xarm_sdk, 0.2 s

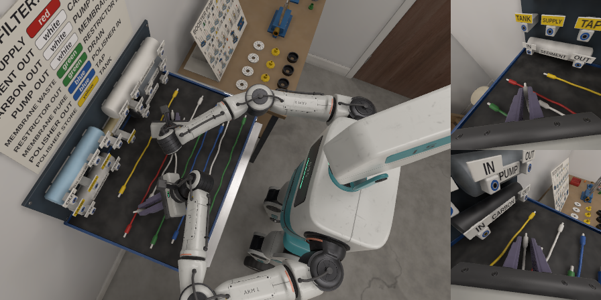R 632 -116 17, 31 -64 -70, -90 -43 0, 24. L 565 245 48, 58 41 -71, 58 -82 0, 12. Base. Camera 343 349 1030, 5 -38 -92, -93 -36 10
right.set_servo_cartesian([632.5, -115.8, 17.0, 179.9, -45.4, -64.3])
right.set_gripper_position(160)
left.set_servo_cartesian([565.5, 244.6, 47.9, 180.0, -45.1, 35.2])
left.set_gripper_position(80)
base.move(0.0, 0.0, 0.0)

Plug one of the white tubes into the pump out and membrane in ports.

right.set_servo_cartesian([633.1, -116.5, 15.0, 179.8, -45.1, -64.1])
right.set_gripper_position(1)
left.set_servo_cartesian([565.9, 244.4, 47.8, 180.0, -45.1, 35.1])
left.set_gripper_position(0)
